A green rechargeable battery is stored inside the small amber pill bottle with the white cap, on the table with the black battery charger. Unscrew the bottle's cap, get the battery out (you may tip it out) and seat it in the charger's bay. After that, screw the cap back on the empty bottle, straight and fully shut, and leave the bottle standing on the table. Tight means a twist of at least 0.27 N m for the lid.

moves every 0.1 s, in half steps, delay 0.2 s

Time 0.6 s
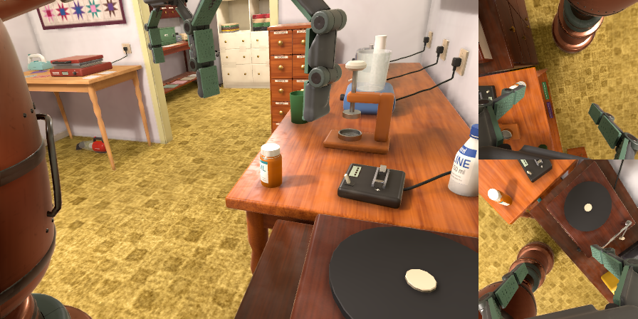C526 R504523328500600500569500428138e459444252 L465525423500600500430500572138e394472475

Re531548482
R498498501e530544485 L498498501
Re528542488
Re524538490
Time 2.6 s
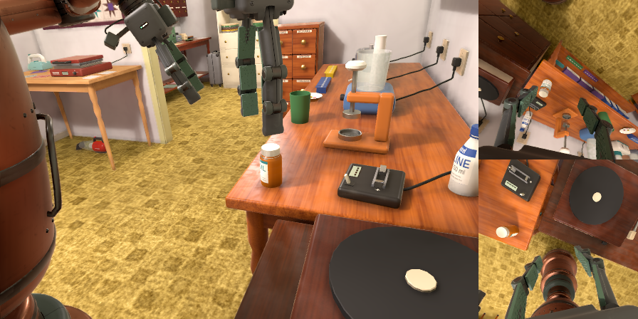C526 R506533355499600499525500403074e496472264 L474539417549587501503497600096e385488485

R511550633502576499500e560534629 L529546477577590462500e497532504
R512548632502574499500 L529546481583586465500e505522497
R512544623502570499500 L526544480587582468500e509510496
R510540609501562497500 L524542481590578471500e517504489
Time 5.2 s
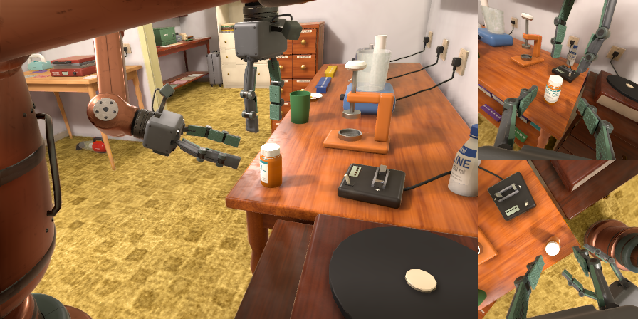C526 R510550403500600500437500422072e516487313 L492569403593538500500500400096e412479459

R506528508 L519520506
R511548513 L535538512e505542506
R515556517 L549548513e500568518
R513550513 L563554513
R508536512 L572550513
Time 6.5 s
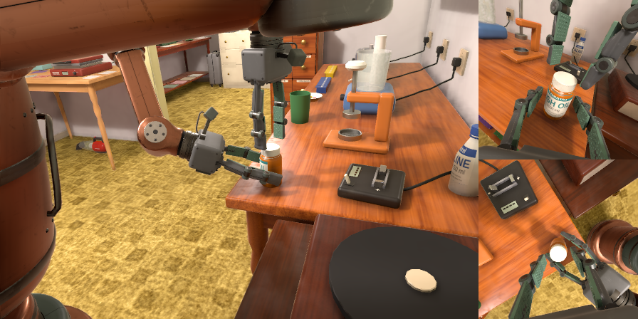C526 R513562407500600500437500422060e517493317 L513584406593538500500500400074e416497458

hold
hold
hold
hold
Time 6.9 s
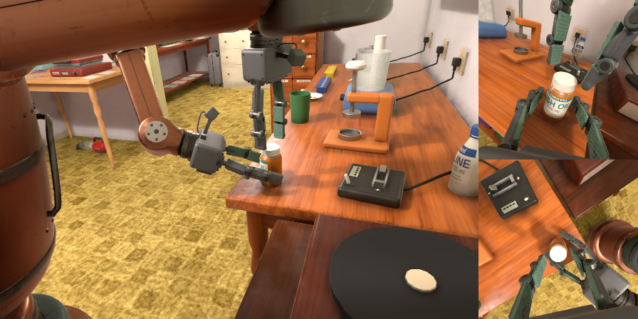C526 R513562407500600500437500422060e517493317 L513584406592538500500500400067e416497458

hold
hold
hold
hold
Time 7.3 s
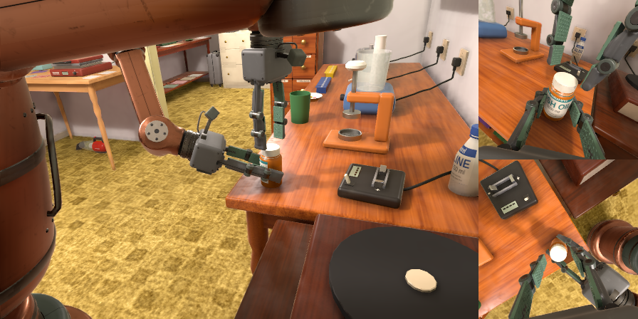C526 R513562407500600500437500422060e517493317 L513584406592538500500500400047e416497458

hold
R499514498500500500496
R497526499
R497536499
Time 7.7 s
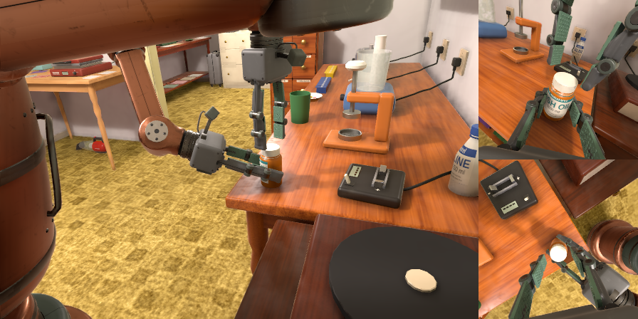C526 R513562407500600500437500422060e517493317 L513584406592538500500500400047e416497458

R498530501500500500474
R500518500
hold
hold
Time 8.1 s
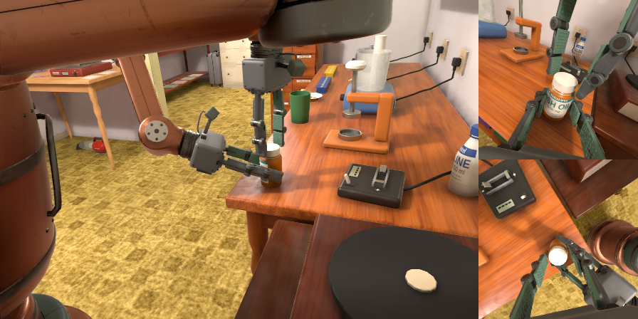C526 R513567406500600500437500423052e517495317 L513584406592538500500500400047e416497458

hold
hold
R497500499500498500500
R497500499500486500500
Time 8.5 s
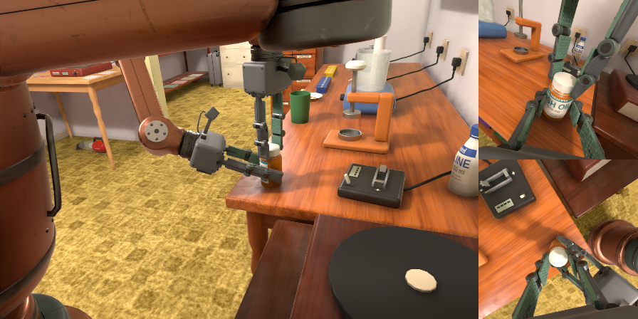C526 R513568406500600500437500423041e517496317 L513584406592538500500500400047e416497458

R497500499500470500500
R499498498500444500500
R499498498500420500500e500496500
R499498498498396501500
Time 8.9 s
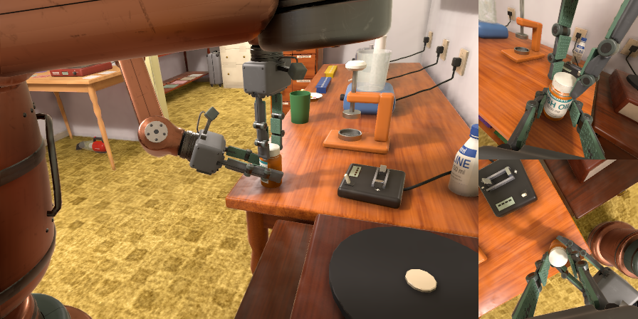C526 R513568407501600500441500419040e517496317 L513584406592538501502500400047e416497457

R498498501498380501500 L500500500499504498500
R498498501498372501500
R498498501500370500500e500500500
R499498498499370503500
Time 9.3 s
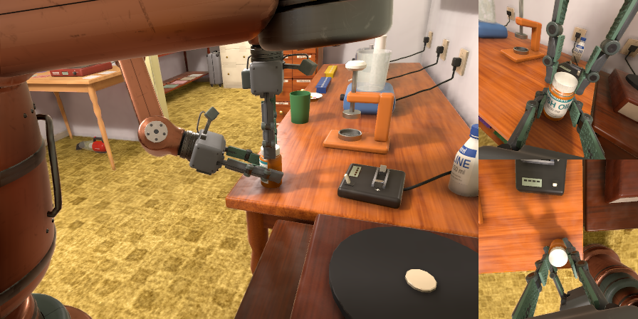C526 R513568406500600500493500400040e517496317 L513584406593538500500500400047e416497458

R499498498499368503500
R499498498498368501500
R499498498498368501500e500498500
R499498498498368501500
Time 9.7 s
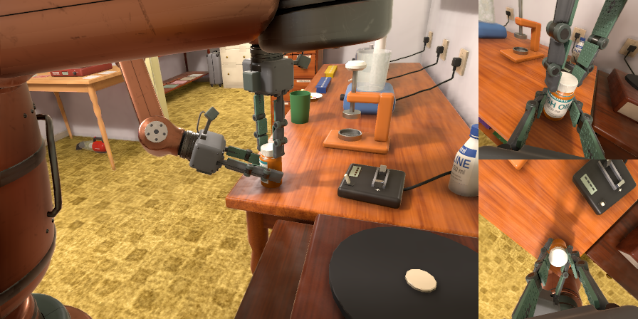C526 R513568407500600500567500425040e517496317 L513584406593538500500500400047e416497458

R499498498498368501500
R500498500498368501500
R499498498498370501500
R500498500498370501500e500498500
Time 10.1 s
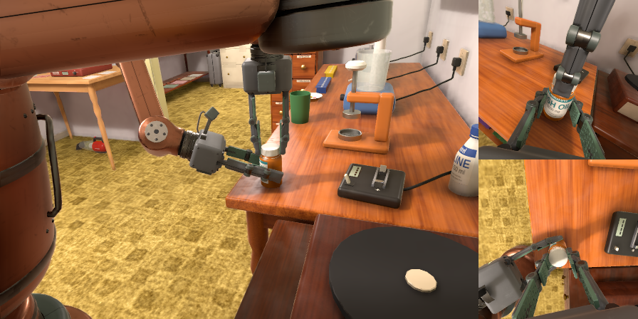C526 R513568407500600500600500497040e517496317 L513584406593538500500500400047e416497458

R500498500500368500500
R500498500500368500500
R499498498500368500500
R499498498500368500500e499496503
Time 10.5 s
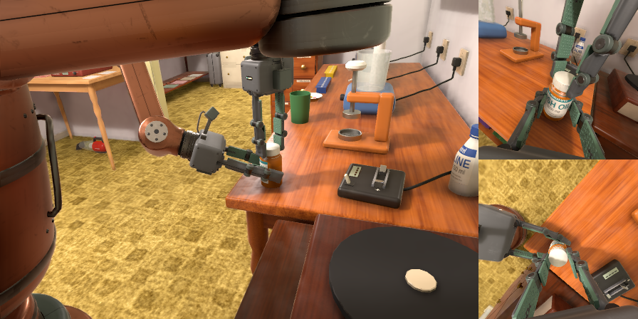C526 R513567407500600500572500569040e517497317 L513584406593538500500500400047e416497458

R499498498500368500500
R500498500500368500500
R500498500500370500500
R500498500498372501500
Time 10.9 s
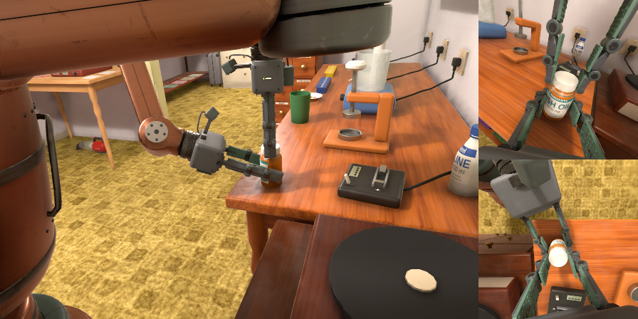C526 R513567406500600500500500600040e517496317 L513584406593538500500500400047e416497458

R500498500500378500500
R500498500500392500500e500498500
R499498498500412500500
R500498500500438500500
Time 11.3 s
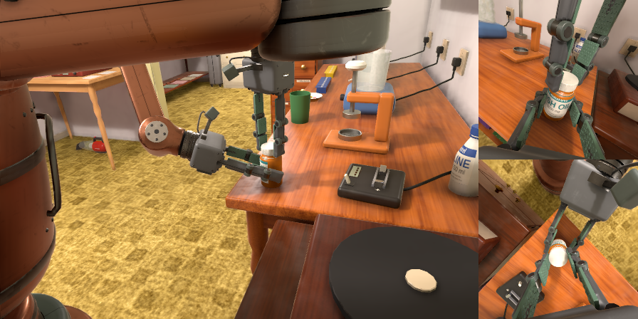C526 R513567407500600500429500571040e517498317 L513584406593538500500499400047e416497458

R500496500500460500500
R500484500500478500500
R500472500
R498466501
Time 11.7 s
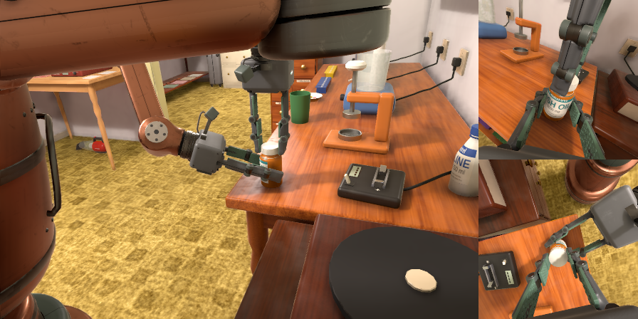C526 R513567406500600500406500534040e517497317 L513584406593537500500500400047e416497458

R498472501
R498482501
R499490498
hold
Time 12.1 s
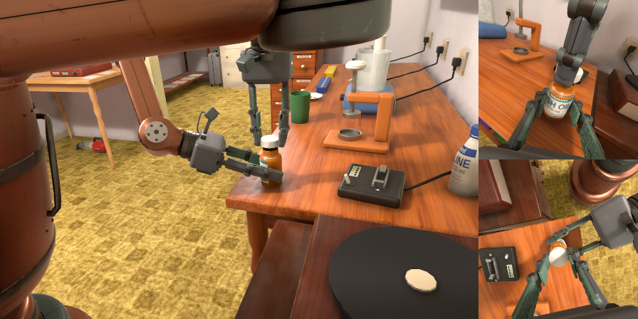C526 R513562407500600500404500529040e517495317 L513584406593537500500500400047e416497458

hold
hold
R510498493500508500500
R522498482500518500500
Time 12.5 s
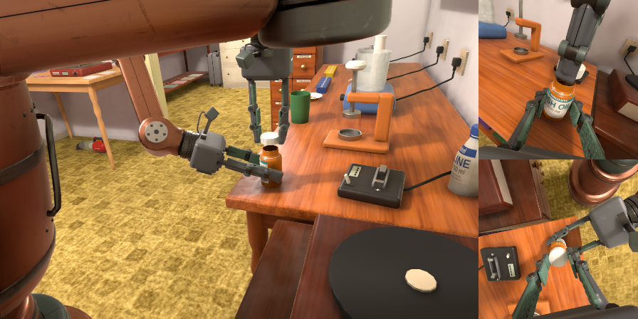C526 R513561406500600500404500530040e517495317 L513584406593537500500500400047e416497458

R541500466500536500500
R555506453500556500500 L500498500503502501500
R564518444500580500500e496494448 L500490500518506500500
R567534442500598500500e496498448 L502482504539514498500e510466484
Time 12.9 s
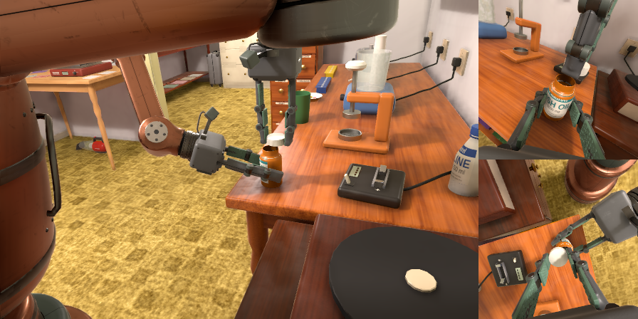C526 R518561403500600500409500542040e517494314 L513584406593537500500500400047e416497458

R561558447499608498500 L507474505568526497500e504468491
R550576457499612498500 L513474512592536497500e499480498
R531588473499602498500 L520482517609542495500e495500507
R517588485501588497500 L524492521616544491500e493518513
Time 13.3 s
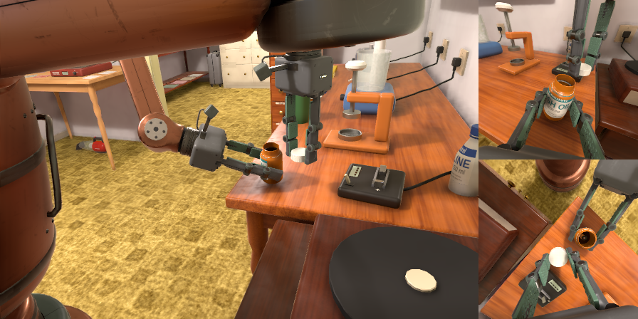C526 R529568393500600500448500586040e516494305 L514581407593537500489527404047e417493456

R505578493502564499500 L524500521621544491500e492534515
R503560496502544499500 L525504523623542490500e498528505
R500540500500522500500 L521502519623540492500e499522503
R497528499500510500518 L516504514624540494500e502516499
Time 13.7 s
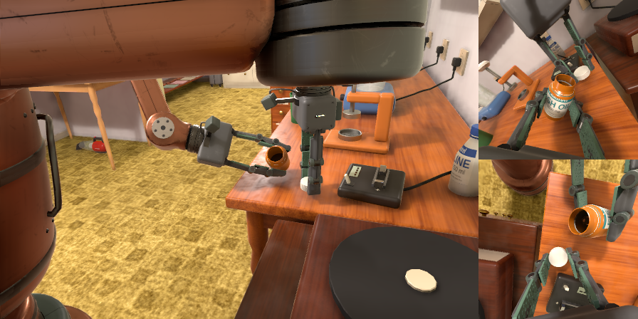C526 R533583390500600500497500600040e516500303 L518580410594533500472582450047e416495457

R500516500 L509504509623538497500e515488477
R500506500 L507504505623538499500e531454446
L509498504616536500500e543432420
L513498509604530502500
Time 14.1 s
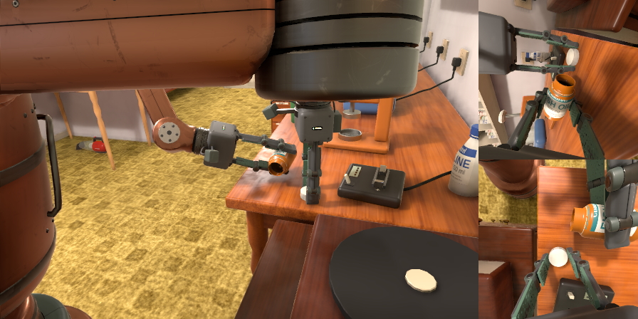C526 R533587390500600500504500600047e516503304 L521581413596529500472592527047e417497457

L513494513579522501500
R498500501 L511494513552514501500
R498486501 L509496509527508500500
R498472501500504500500 L508498507
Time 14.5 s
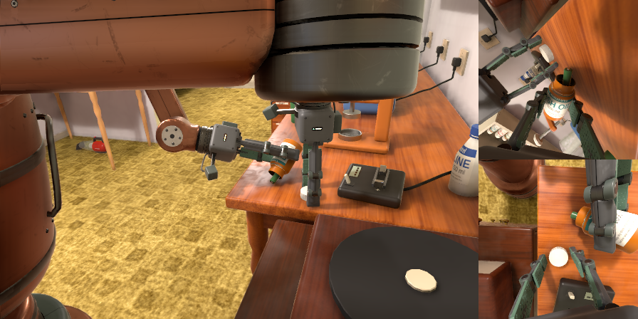C526 R533588390500600500504500600058e516503304 L523580415596529500482560578047e423487444

R498458501500524500500 L510500511
R498458501500548500500 L515498517
R498464501500580500500 L522498522
R497470504500604500500 L528496524
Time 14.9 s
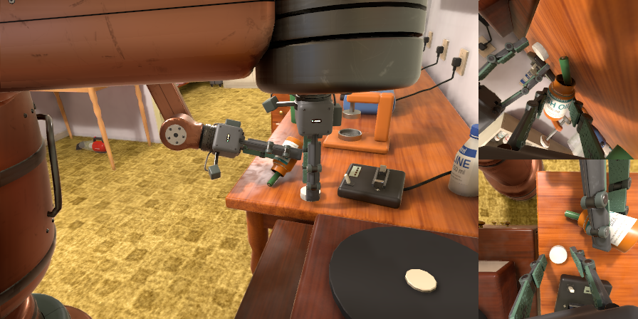C526 R532583390500600500512500599058e516501303 L525580416596529499484553583047e424485441

R496474506498618501500 L523496520
R495476507500624500500e500486504 L517494516
R496478509500624500500
R495480507500626500500 L503498505
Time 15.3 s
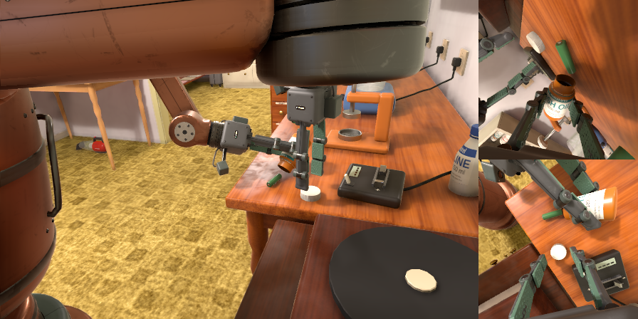C526 R532578391500600500567500574058e516500303 L529580420596529499484553583047e424486442

R494482510498626501500
R493484513500624500500
R492484515500622500500 L500498500
R492486515500616500500e501490511
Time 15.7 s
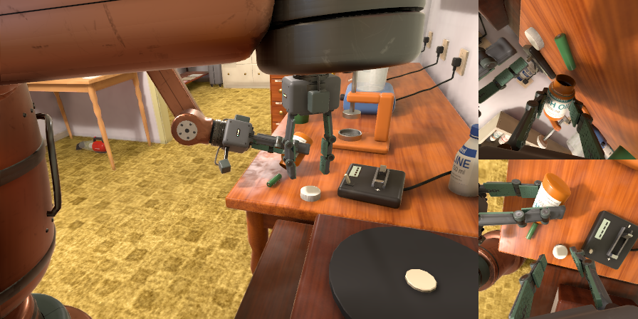C526 R531574392500600500600500506058e516498304 L530580421596529500484553583047e424487443

R490488516500602500500
R492492515500582500500
R491496513500558500500
R494496510500536500500
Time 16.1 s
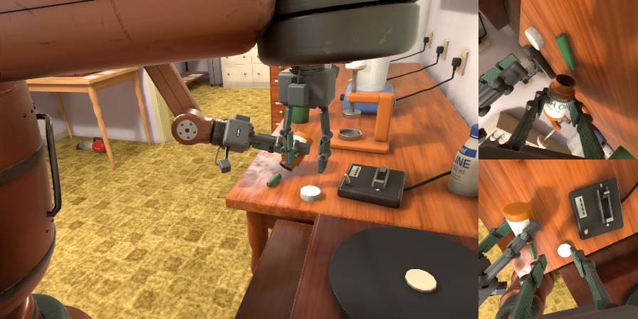C526 R530572395500600500581500442058e516497306 L530579421596529500484554583047e424487443

R496498504500520500500
R499498503
hold
R500498500
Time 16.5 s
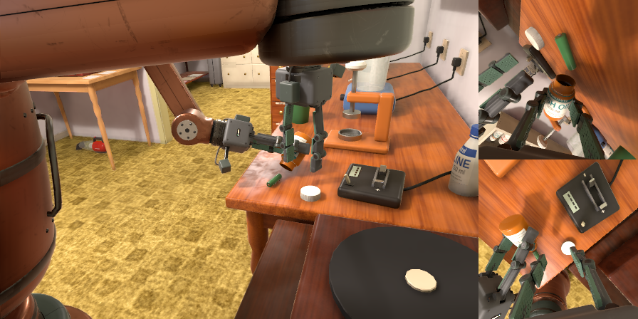C526 R529572397500600500566500425058e517497308 L530579421596529500484554583047e424487443

hold
hold
hold
hold
hold
R497498499
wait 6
L498500505488496499500
L498500510471490501500
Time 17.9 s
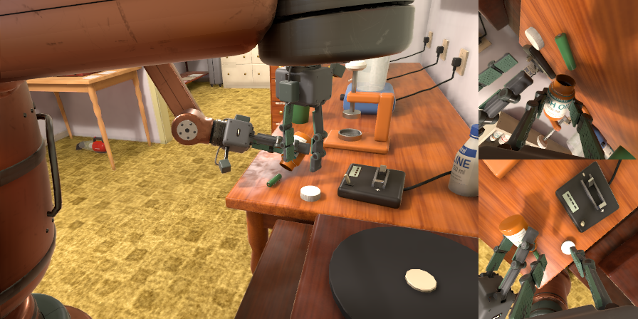C526 R529572397500600500566500425058e517497308 L530579421596529500484554583047e424487443

L497502517447484502500e471536563
L497500521428478500500e455560589
L498500528408472499500
R498500501500500500470 L497498530396468498500
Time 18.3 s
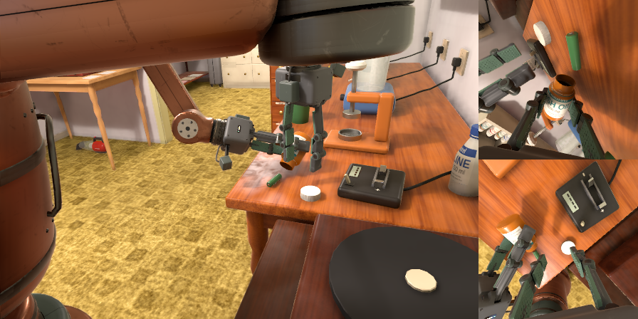C526 R529572397500600500566500425058e517497308 L530580423595530500478569569047e422489447

R490504507500498500500 L498496528387466498500
R480512514500494500500 L496496524386466499500
R466524526500488500500 L497498521385464502500
R454534534500480500500 L496496520384464504500
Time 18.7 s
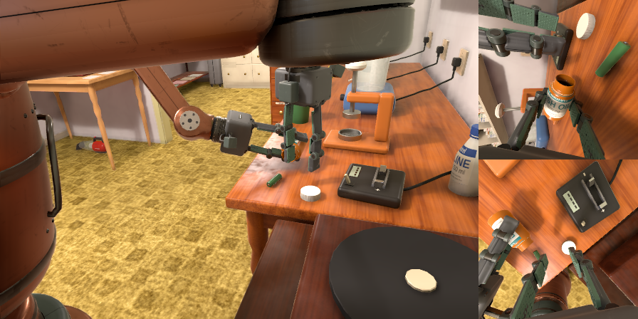C526 R528572397500600500566500425048e517497308 L530580427595530500470595510047e412502463

R444542539500474500500 L498496514385462506500
R442546540500472500500 L498496510387460507500
R453548532500478500500 L498502505389460506500
R469546522500486500500 L497508504394460506500
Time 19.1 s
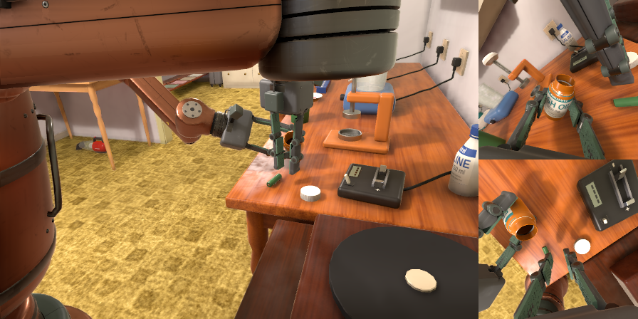C526 R520578403500600500575500434028e517501313 L530579431594534500473575439047e402516472

R485538510 L498518501406464504500
R495526503500498500479 L498524501423468503500
R500514500 L500524500445476501500
L500518500463484498500
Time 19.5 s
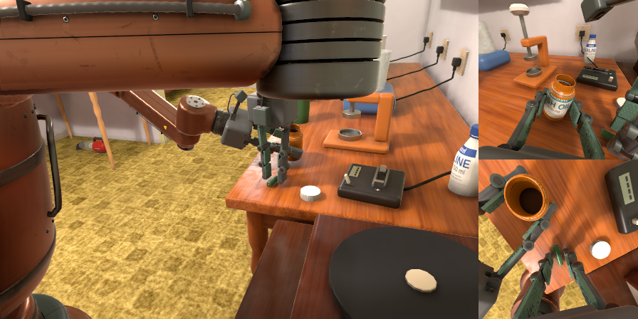C526 R515586407500600500580500440028e517506318 L530581431593538499490522403047e395529474

L500508500481492498500
hold
hold
hold
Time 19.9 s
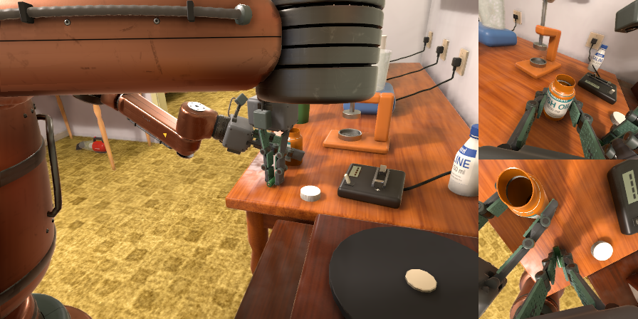C526 R515587407500600500580500441013e517507319 L530584431593537500500500400047e392539471

hold
hold
R504486498e501486497
R507470496e501476493
R518446496
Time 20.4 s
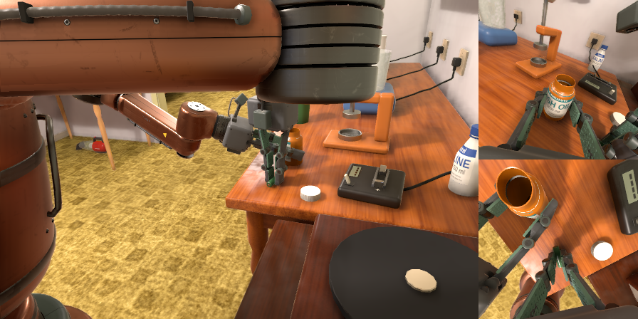C526 R515587407500600500580500441013e517507319 L530584432593537500500500400047e392539471

R528430493500498500500
R551422486500496500500
R574424479500494500500
R604444471500492500500
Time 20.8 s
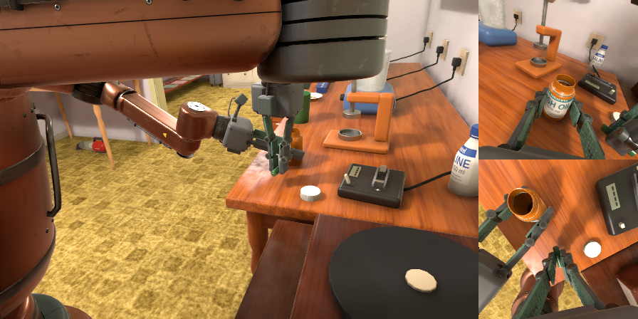C526 R519578406500600500581500441013e517502317 L530584431593537500500500400047e392539471

R622468466500490500500
R635490462500490500500
R637500461499492498500e500502500
R632508463499492498500e500502513
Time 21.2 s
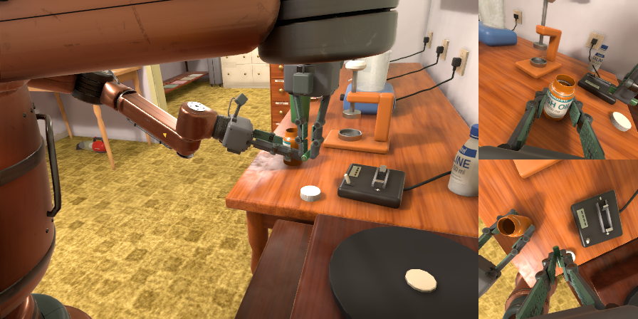C526 R537569401499600500584501445013e517498314 L530584431593537500500500400047e392539471

R620512467500492496500
R603512473501494497500
R581514478
R555512486499498498500
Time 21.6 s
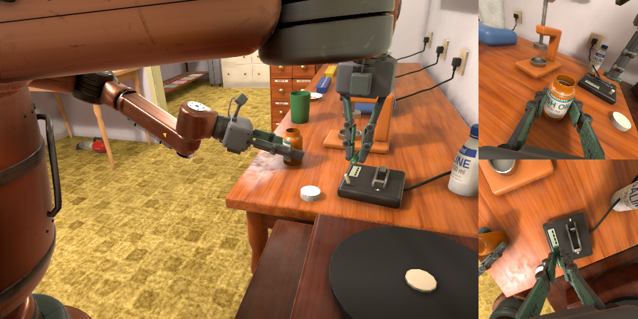C526 R559570395499600500586501450013e517498316 L530584431593537500500500400047e392539471

R536508491
hold
R508500498
hold
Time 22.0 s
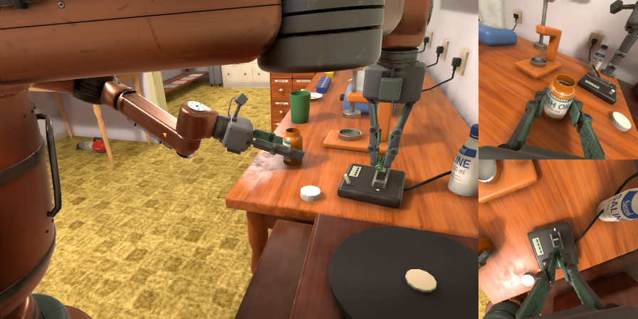C526 R569572392499600500587501451013e517501319 L530584431593537500500500400047e392539471

hold
R500500500
hold
hold
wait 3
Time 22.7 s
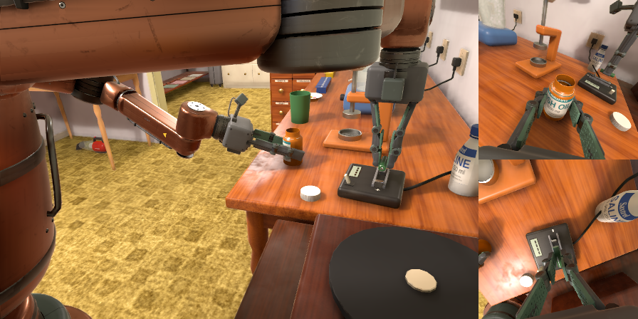C526 R570572392500600500587500451013e517501320 L530584431593537500500500400047e392539471

R500510504502498499500
R501520511
R501528511
R501528506
R500526500
R498526496
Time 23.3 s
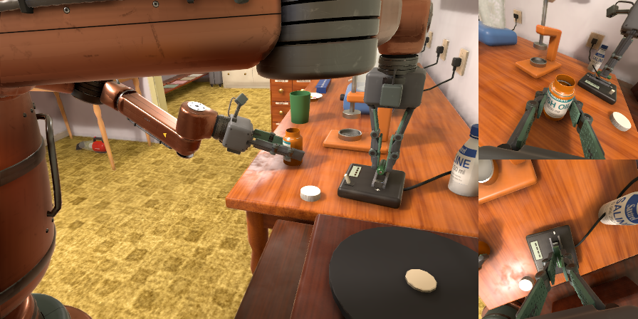C526 R570576393500600500587500451013e517502321 L530584431593537500500500400047e392539471

R498524496
R499520498
hold
R499508498498500501510
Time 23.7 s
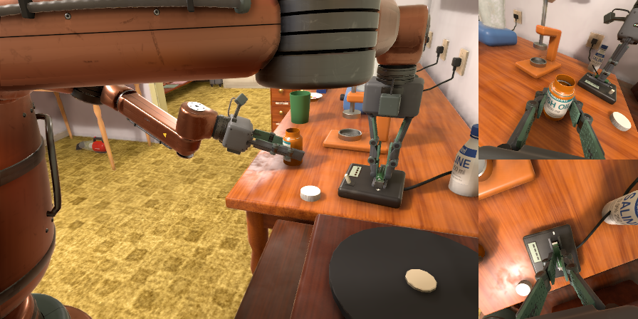C526 R570580393500600501587500451013e517504321 L530584431593537500500500400047e392539471

R499506498500500500508
hold
R499506498500500500500
hold
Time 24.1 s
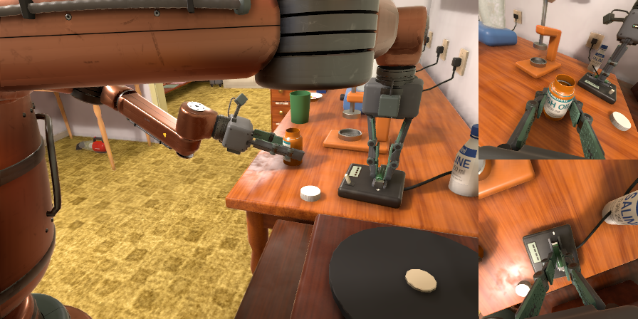C526 R570580393500600500587500451020e517505321 L529584431593537500500500400047e392539471

R500498500
R500488500
R500484500
R500484500
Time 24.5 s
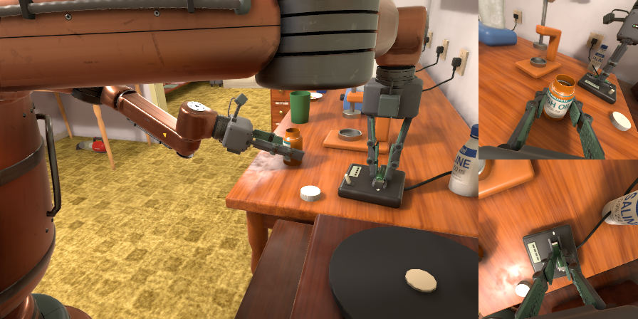C526 R570580393500600500587500452020e517505321 L530584431593537500500500400047e392539471

R500490500
R500496500
R500498500500500500479
hold
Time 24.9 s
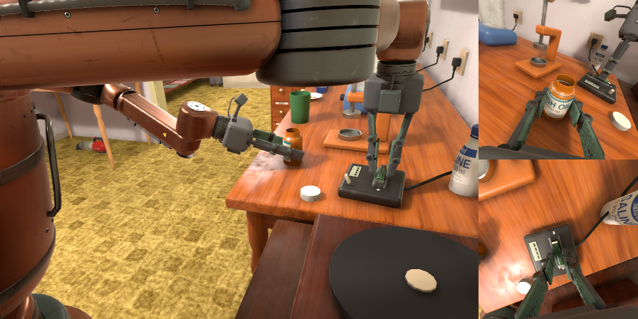C526 R570577393500600500587500451021e517504321 L530584431593537500500500400047e392539471

hold
hold
hold
hold
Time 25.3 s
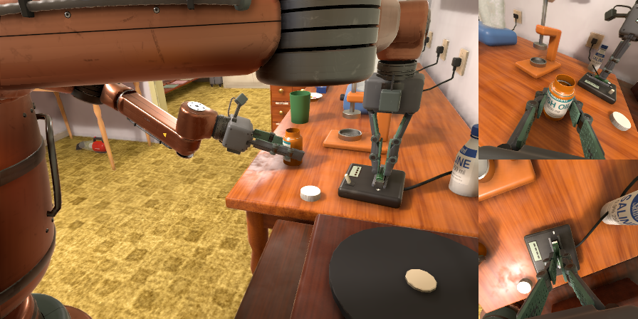C526 R570577393500600500587500451009e517504321 L530584431593537500500500400047e392539471

hold
R500506500
R500512500
R500518500
